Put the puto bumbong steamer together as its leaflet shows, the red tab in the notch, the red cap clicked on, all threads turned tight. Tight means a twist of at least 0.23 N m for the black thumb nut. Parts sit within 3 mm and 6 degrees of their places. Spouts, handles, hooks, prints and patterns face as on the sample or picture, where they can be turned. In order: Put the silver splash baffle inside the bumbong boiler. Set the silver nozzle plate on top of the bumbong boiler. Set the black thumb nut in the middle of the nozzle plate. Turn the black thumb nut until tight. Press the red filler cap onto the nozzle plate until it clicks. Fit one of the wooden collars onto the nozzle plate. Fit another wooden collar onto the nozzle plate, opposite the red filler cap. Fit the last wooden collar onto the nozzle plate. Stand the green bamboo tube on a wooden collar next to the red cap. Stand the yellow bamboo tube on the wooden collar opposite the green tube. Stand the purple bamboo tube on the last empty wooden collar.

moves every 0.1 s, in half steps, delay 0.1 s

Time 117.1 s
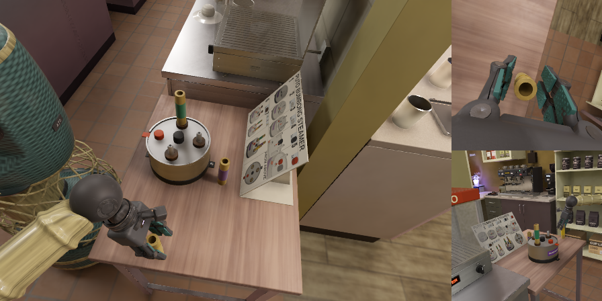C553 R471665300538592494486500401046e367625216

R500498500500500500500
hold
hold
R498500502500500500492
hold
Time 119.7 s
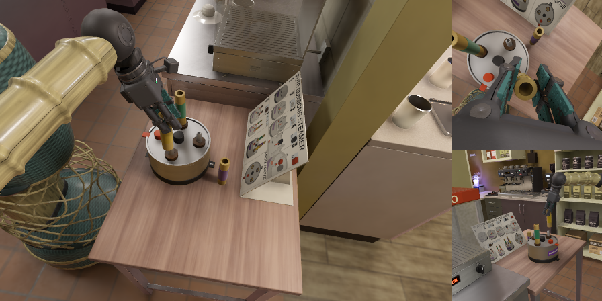C553 R474619362537593505517499401029e408582248

R500518510502498500500e510512500
R500512500
hold
hold
hold
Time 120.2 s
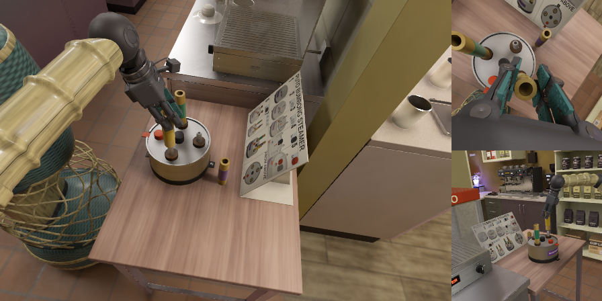C553 R474622366537593507518500402029e411582250

R498502500
R498506500500500498500
R500510500
R500514500
R500518502
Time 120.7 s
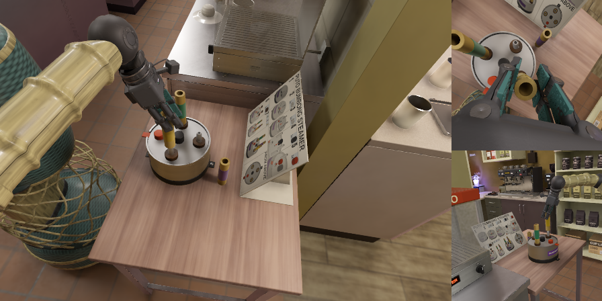C553 R474624366538592506518499402029e411583250

R500522502
R500522500
R500520500
R500520502
R500520502
